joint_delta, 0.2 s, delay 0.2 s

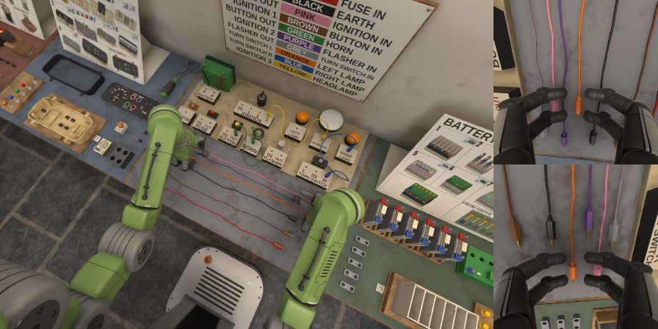R joints -2 -25 73 61 48 -132 49, 479 -186 24, 7 0 -100, 100 1 7, 22, tips 18 -19 131, 18 19 131, -18 19 131, -18 -19 131. L joints 10 -18 61 70 54 -139 44, 480 263 25, 7 0 -100, -100 0 -7, 23, tips 18 19 130, 18 -19 130, -18 -19 130, -18 19 130. Torso joints 725. Base. Camera 297 -50 790, 29 16 -94, 46 -89 -1

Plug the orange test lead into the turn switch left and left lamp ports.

R501496492504492511496499t500500500i500500500m500500500r500500500 L497495486515482519487501t500501500i500500500m500500500r500500500
